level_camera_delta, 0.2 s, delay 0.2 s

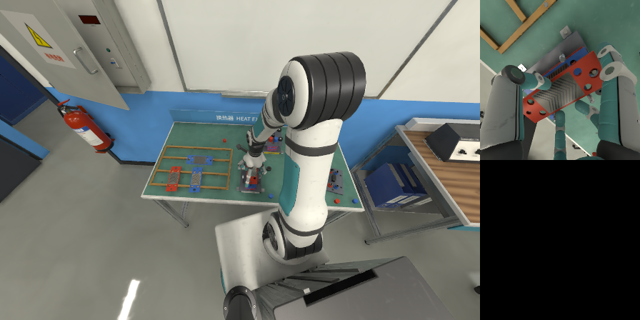R 70 728 451, 1 100 0, 100 -1 -6, 54, tips 0 -36 138, 90 -29 145, 20 29 138, -20 29 139, -95 -31 143. Base. Camera 828, 0 82 58, 100 0 0

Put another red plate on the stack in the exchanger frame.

R500519500500500500485t500516491i500499500m500488496r500488496l495498496 B500500500
